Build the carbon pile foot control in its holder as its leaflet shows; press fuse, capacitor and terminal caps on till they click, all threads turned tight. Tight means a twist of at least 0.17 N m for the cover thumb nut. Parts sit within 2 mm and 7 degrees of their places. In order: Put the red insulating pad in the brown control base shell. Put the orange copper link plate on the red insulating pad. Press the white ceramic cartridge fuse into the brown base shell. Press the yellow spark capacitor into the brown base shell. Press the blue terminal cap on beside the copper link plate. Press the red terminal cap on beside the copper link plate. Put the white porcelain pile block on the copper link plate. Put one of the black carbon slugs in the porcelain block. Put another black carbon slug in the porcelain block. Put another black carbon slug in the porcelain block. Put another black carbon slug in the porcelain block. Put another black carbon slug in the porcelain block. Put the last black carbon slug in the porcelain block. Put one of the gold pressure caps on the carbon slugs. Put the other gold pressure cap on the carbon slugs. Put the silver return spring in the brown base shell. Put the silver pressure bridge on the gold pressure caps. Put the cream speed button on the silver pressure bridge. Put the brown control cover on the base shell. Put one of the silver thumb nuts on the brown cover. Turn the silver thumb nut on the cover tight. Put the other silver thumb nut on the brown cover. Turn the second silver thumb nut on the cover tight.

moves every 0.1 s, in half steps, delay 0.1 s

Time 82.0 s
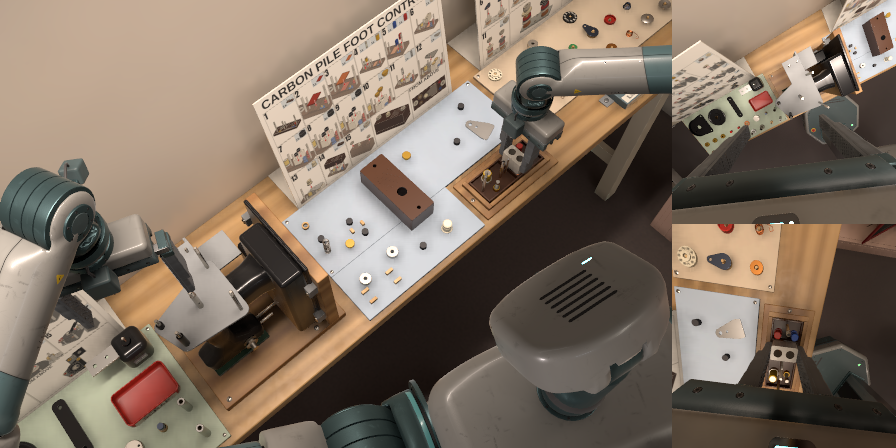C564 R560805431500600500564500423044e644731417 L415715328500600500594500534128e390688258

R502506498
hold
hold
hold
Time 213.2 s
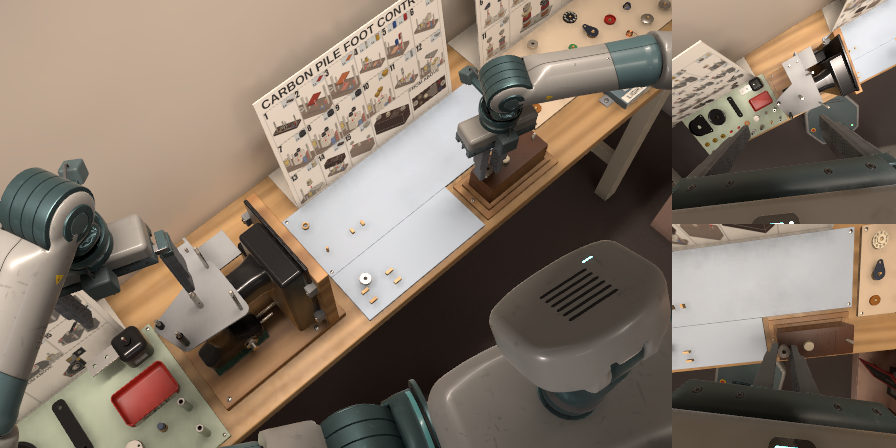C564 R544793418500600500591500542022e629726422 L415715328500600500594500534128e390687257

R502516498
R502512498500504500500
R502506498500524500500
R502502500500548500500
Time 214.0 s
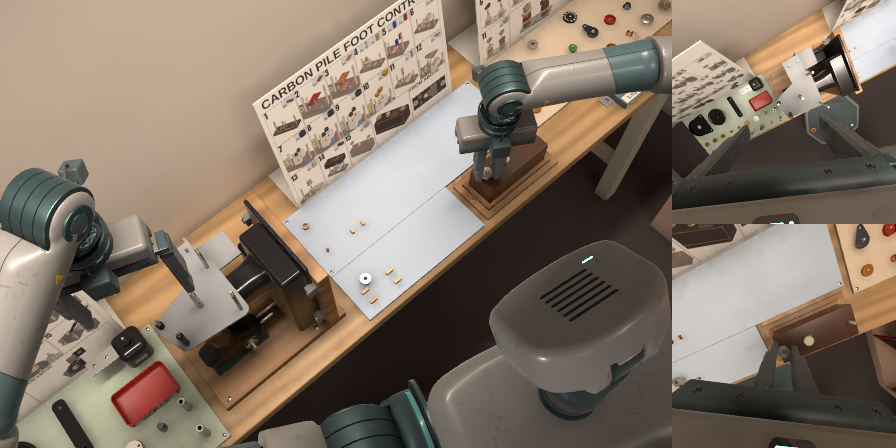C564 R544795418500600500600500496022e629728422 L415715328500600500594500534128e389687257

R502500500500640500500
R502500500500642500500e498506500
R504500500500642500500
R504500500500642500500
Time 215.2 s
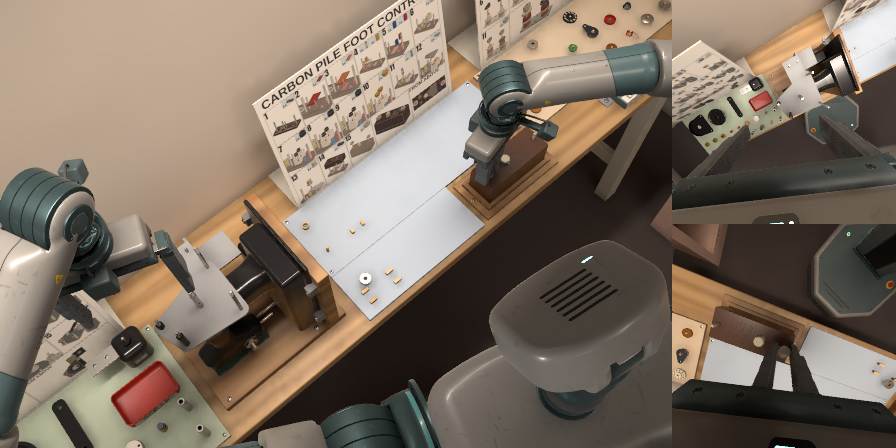C564 R544796418500600500432500426022e629731422 L415715328500600500594500534128e390687257

R502500498500642500500e498506500
R502500498500642500500
R502500498500642500500
R502500498500642500500
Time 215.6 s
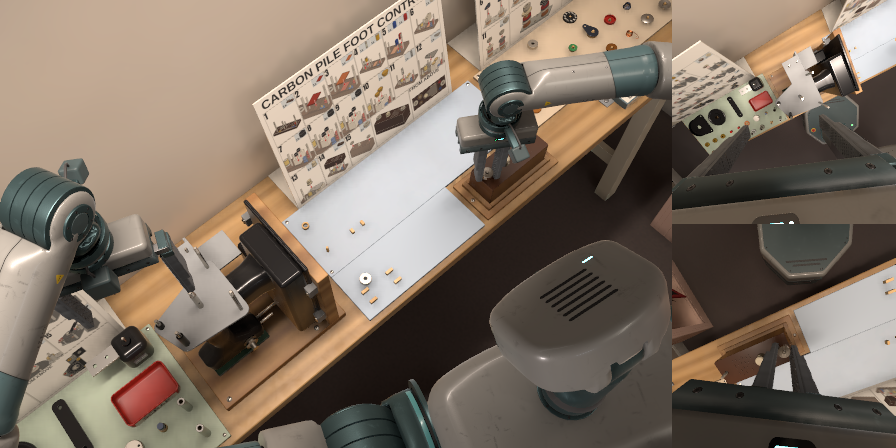C564 R544796418500600500400500507022e629732422 L415715328500600500594500534128e390687257

R502500498500642500500
R502500498500638500500e500504500
R502500498500620500500
R502500498500596500500
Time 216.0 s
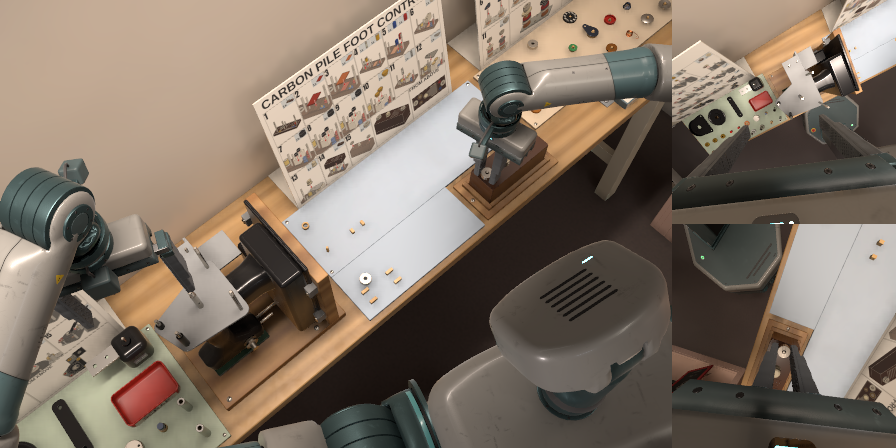C564 R544796418500600500434500575022e629733422 L415715328500600500594500534128e390687257

R502500498500560500500
hold
R502500500500512500500
hold
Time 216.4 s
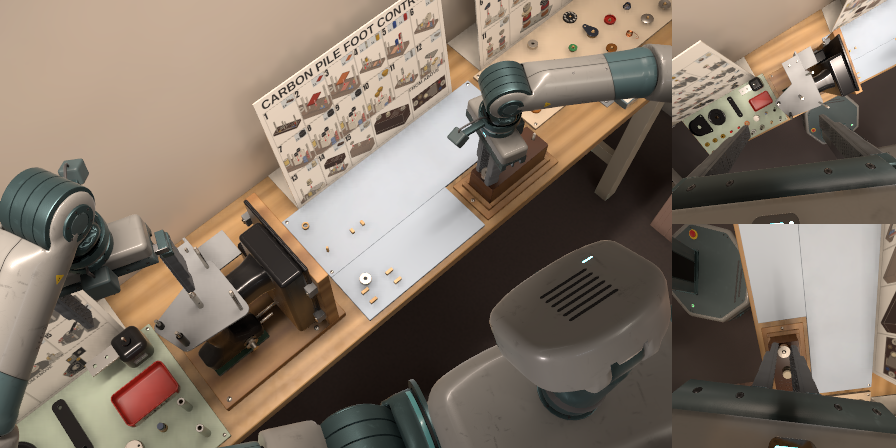C564 R544796418500600500462500593022e629734422 L415715328500600500594500534128e390687257

hold
hold
R502500498500478500510
R502500498500454500508
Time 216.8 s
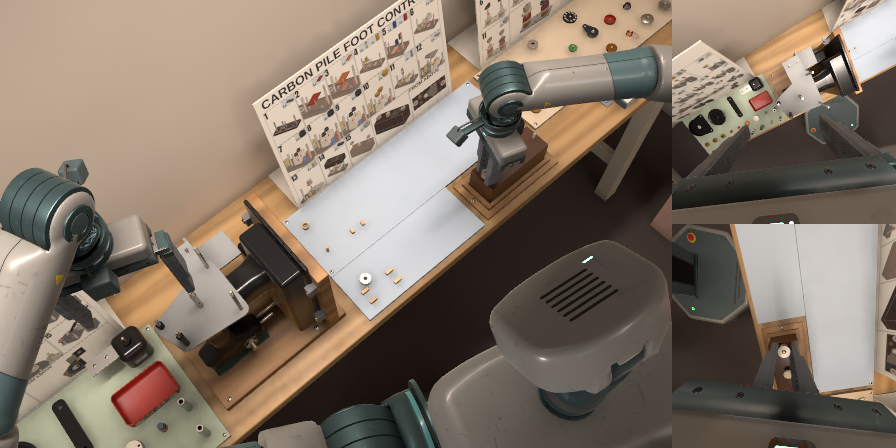C564 R544796418500600500463500593022e629734422 L415715328500600500594500534128e390687257

R502500498500418500500
R502498500500392500500
R502498500500374500500
R502498500500366500500
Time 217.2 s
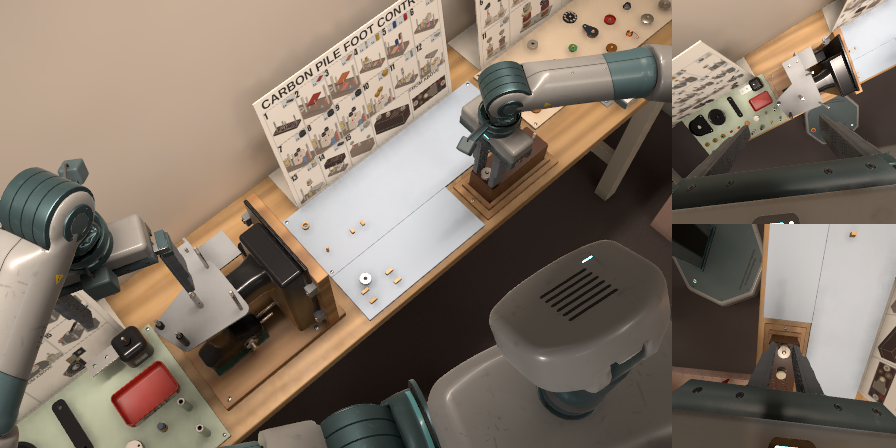C564 R544796418500600500426500567030e629734422 L415715328500600500594500534128e390687257

R502498500500362500500e502486502
R502498500500362502500
R502496500500362502500
R502498498500362500500
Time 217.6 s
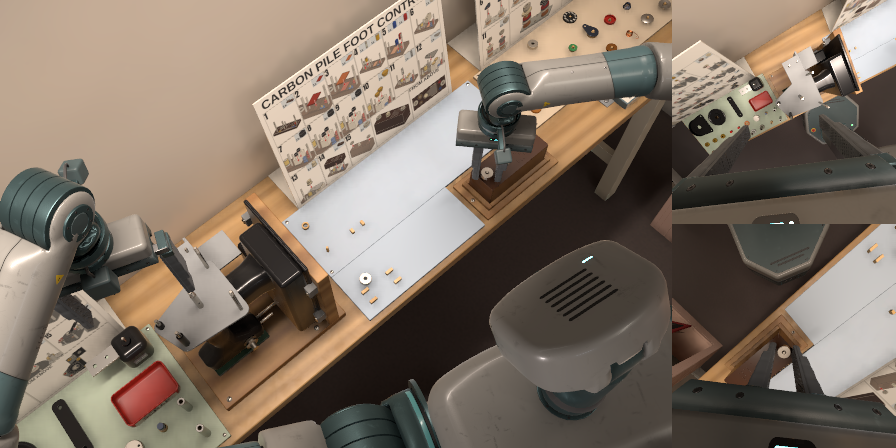C564 R544796418500600500400500506030e629732422 L415715328500600500594500534128e390687257

R502498498500362500500
R502498498500360500500
R502498500500360500500
R502498500500362500500e500488502
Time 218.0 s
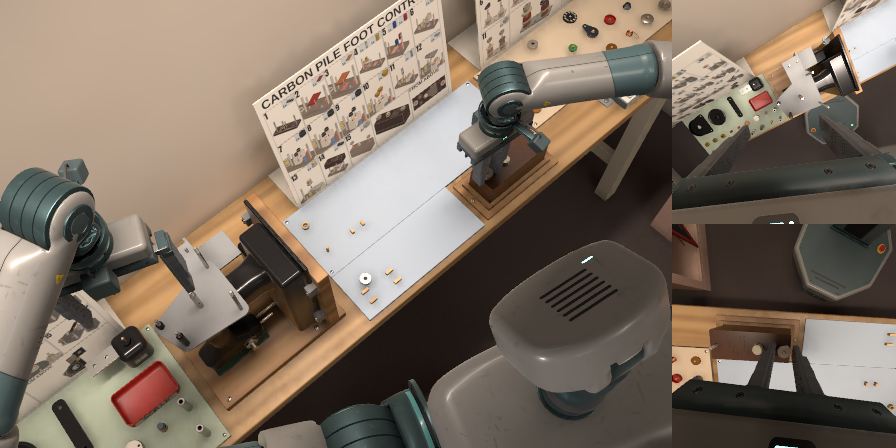C564 R544796418500600500431500428030e629731422 L415715328500600500594500534128e390687257

R502498500500362500500
R502498500500362502500
R502498498498362500500
R502500498498362500500
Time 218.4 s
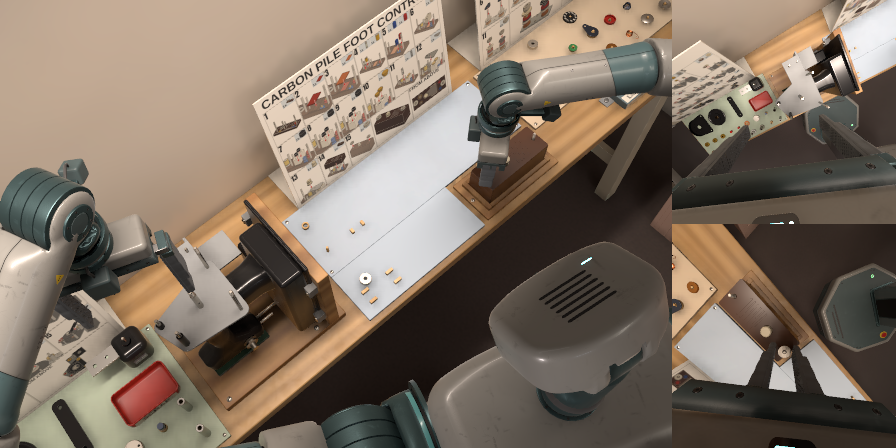C564 R544796418500600500492500400030e629730422 L415715328500600500594500534128e390688258

R502498498500360500500e498494500
R502498498500360500500
R502498498500360500500
R502500498500362500500
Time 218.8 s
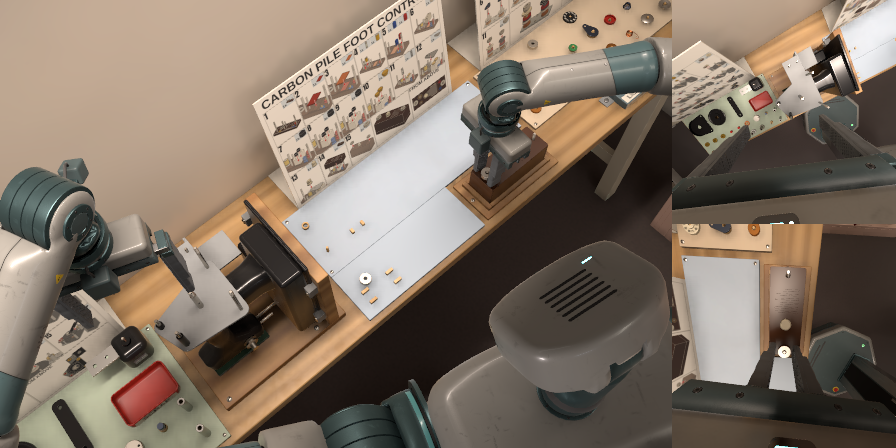C564 R544795418500600500571500430030e629729422 L415715328500600500594500534128e390687257

R502500500500362500500e498494500
R502498500500362502500
R502498500500362502500
R504498500500362500500
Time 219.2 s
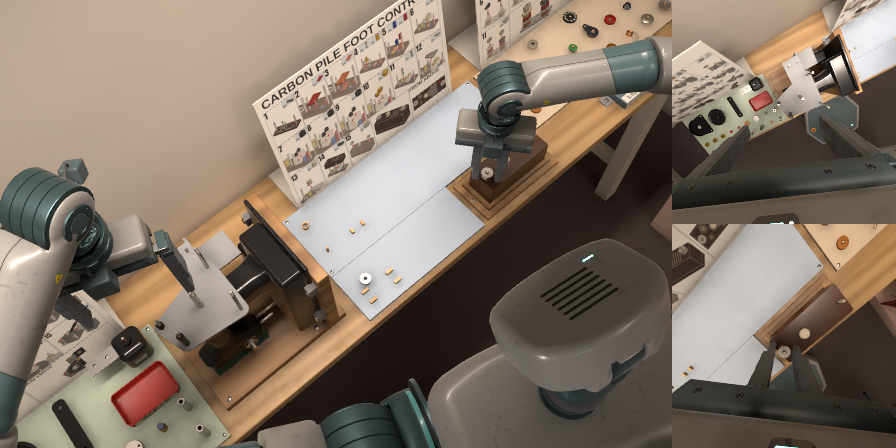C564 R544796418500600500600500500030e629728422 L415715328500600500594500534128e389687257

R504498500500362500500
R502498500500360500500e498488502
R502498498500360500500
R502498498500364500500
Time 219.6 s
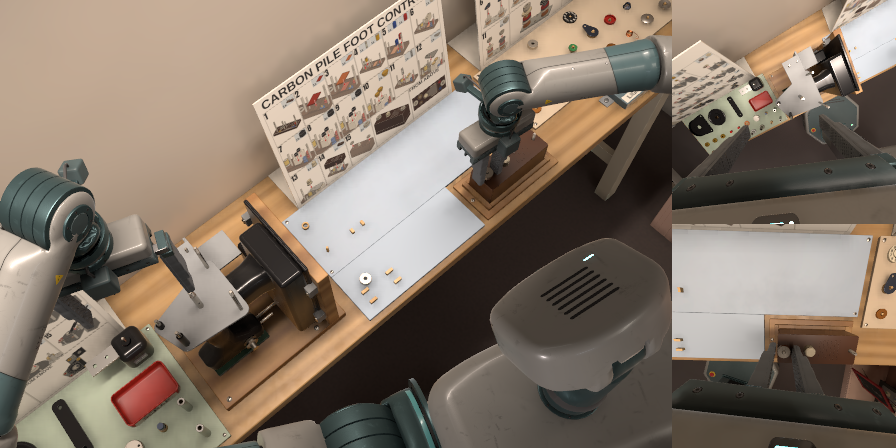C564 R544796418500600500571500570030e629727422 L415715328500600500594500534128e390687257

R502496498500384500500
R502498500500408500500
R502498500500442500500
hold
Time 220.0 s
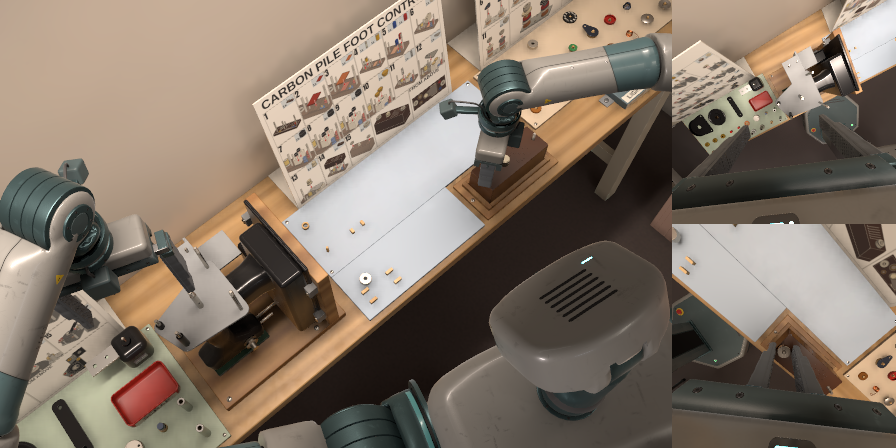C564 R544795418500600500521500598030e629726422 L415715328500600500594500534128e390687257

R502500500500488500500
hold
hold
R502498498
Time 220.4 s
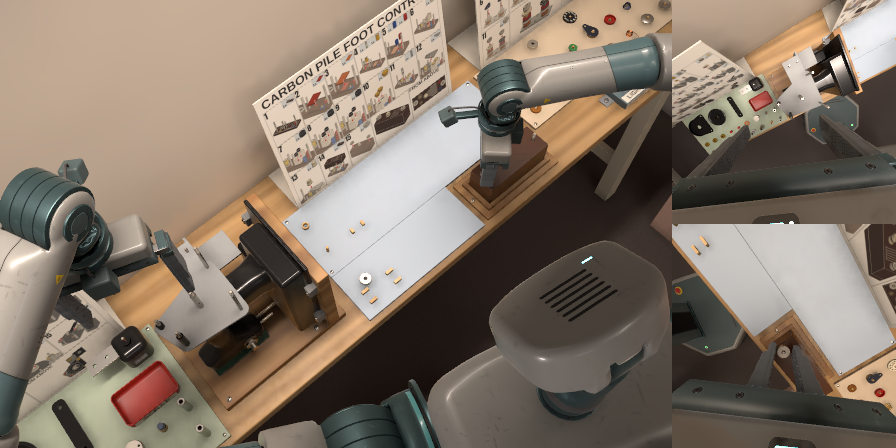C564 R544796418500600499508501600030e629726422 L415715328500600500594500534128e390687257

hold
hold
R502498498
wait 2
R502498498500522502470
R502498498500546500500
R502498498500580500500
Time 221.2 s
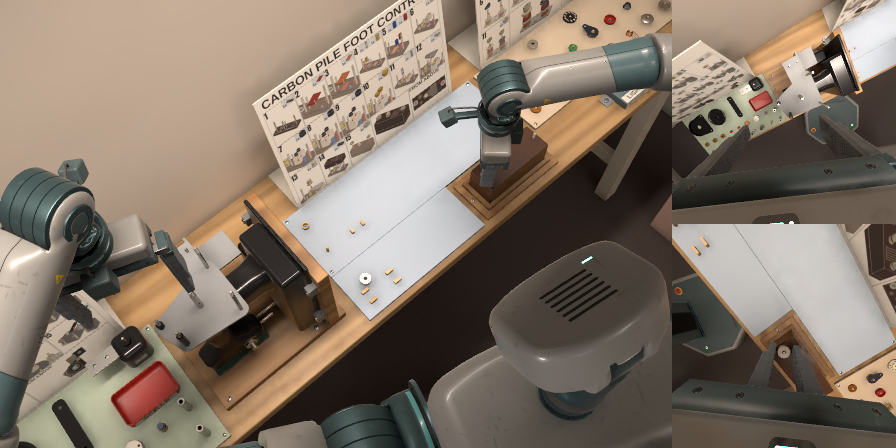C564 R544795418500600499510501599028e629726422 L415715328500600500594500534128e390687257

R502500498500608500500
R502500498500626500500e500500500
R502500498500634500500
R502500498500638500500
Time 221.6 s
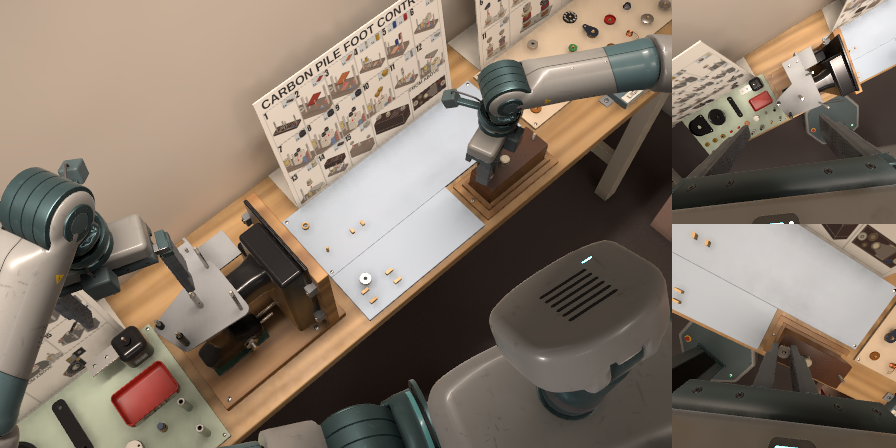C564 R544795418500600500566500575021e629727422 L415715328500600500594500534128e390687257

R502500498500640500500
R502500498500640500500
R502500498500638500500
R502500498500638500500e496504500
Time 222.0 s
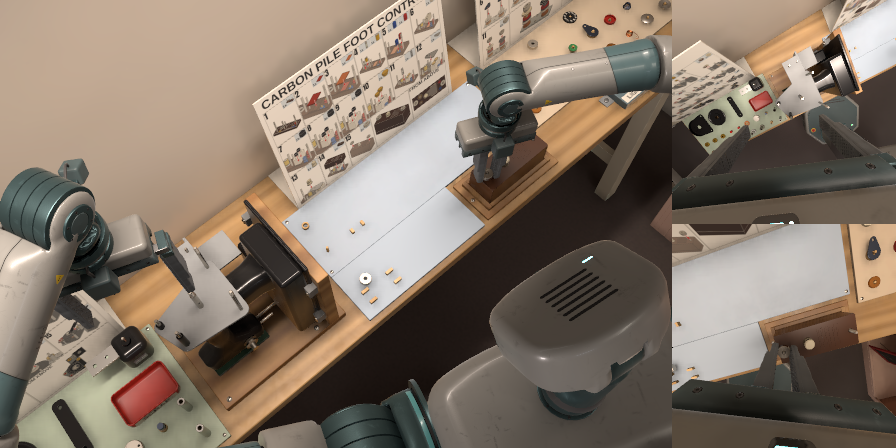C564 R544795418500600500600500507021e629728422 L415715328500600500594500534128e390687257

R502500498500638500500
R502500498500638500500
R502500498500640500500
R500500498500640500500
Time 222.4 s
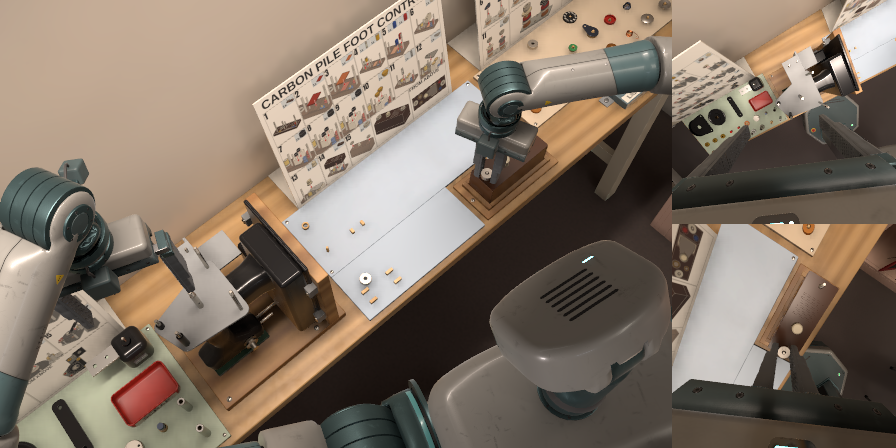C564 R544796417500600500576500435021e629729422 L415715328500600500594500534128e390687257

R500500498500640500500e496508500
R500500500500638500500
R500500500500638502500
R500500500500638502500e502504500
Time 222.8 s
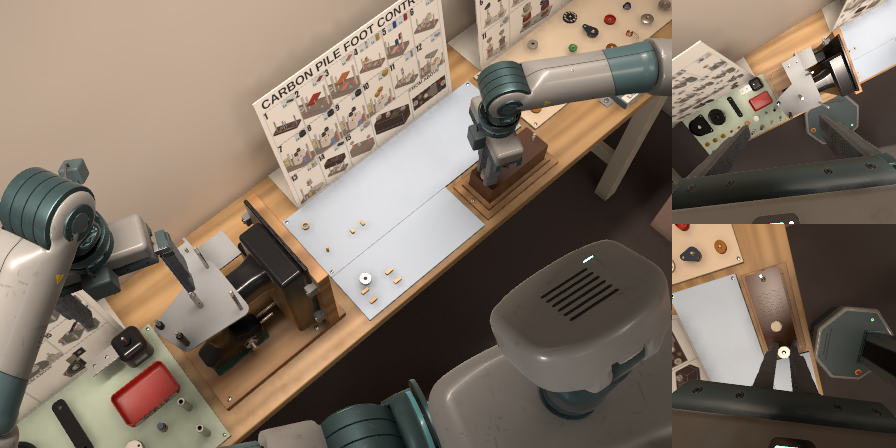C564 R544796417501600500509500400021e629730422 L415715328500600500594500534128e389687257

R500500500500640502500
R500500500500640500500
R502500500500640500500
R502500500500638500500
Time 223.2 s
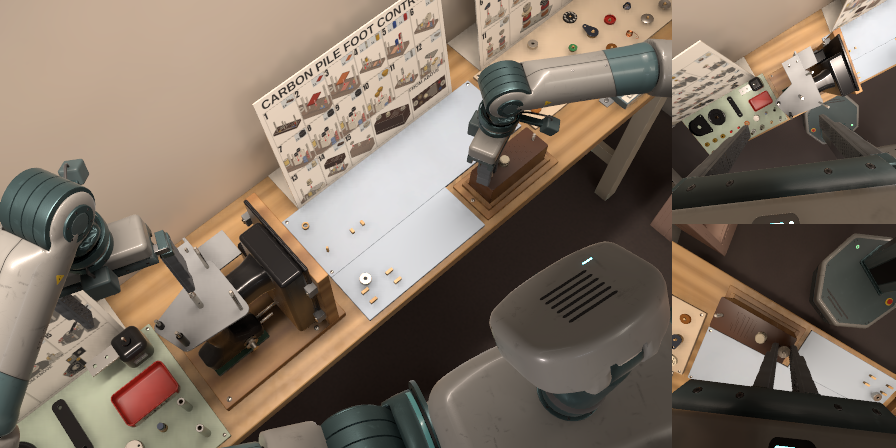C564 R544796417500600499444500417021e629730422 L415715328500600500594500534128e390687257

R502500500502638500500
R502500500500638500500
R502500500500640500500e498508498
R502500500500640500500
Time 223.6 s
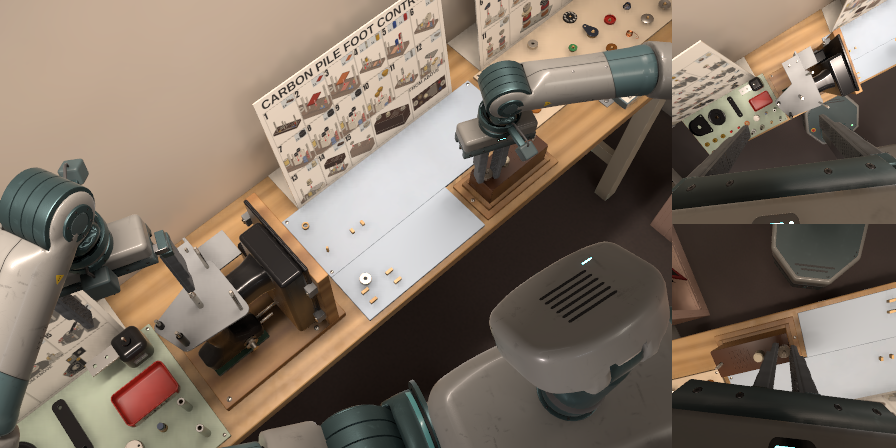C564 R544796417500600500402500480021e629732422 L415715328500600500594500534128e390687258

R502500500500640500500
R502500500500638498500e496508500
R502500500500634498500
R502500500500616500500
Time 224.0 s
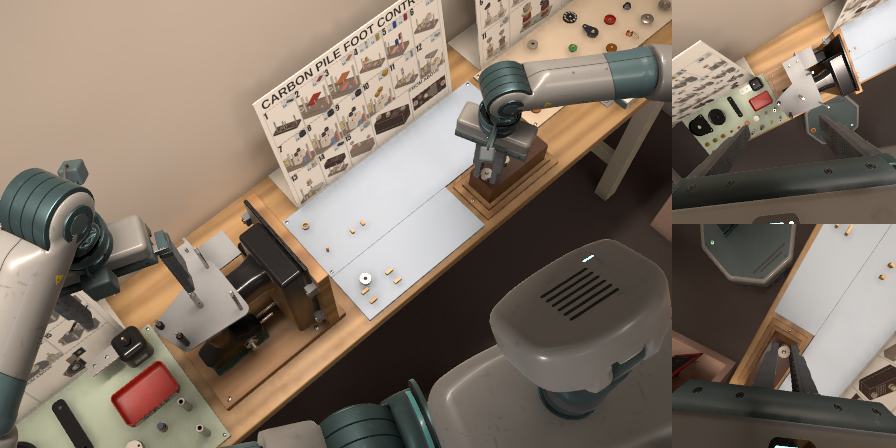C564 R544796417500600500416500554020e629734422 L415715328500600500594500534128e389687257

R502500500500594500500
R502500500500560500500
hold
hold
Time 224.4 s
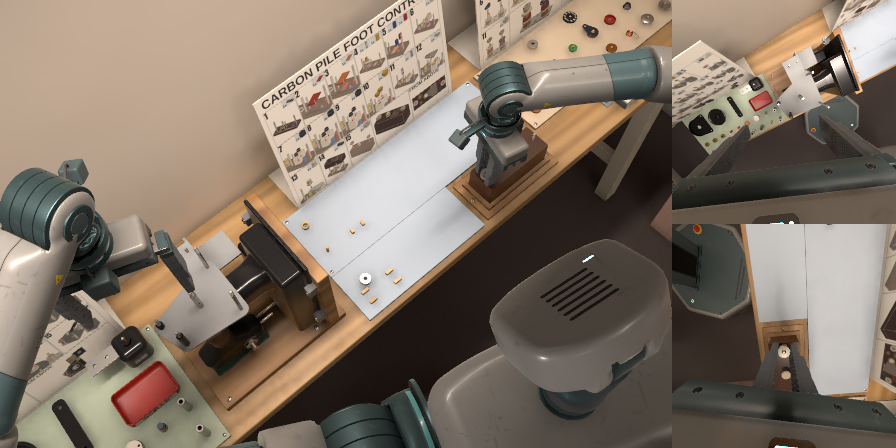C564 R544796417500600500460500592020e629735422 L415715328500600500594500534128e389687257

hold
hold
hold
R502500498500480500510
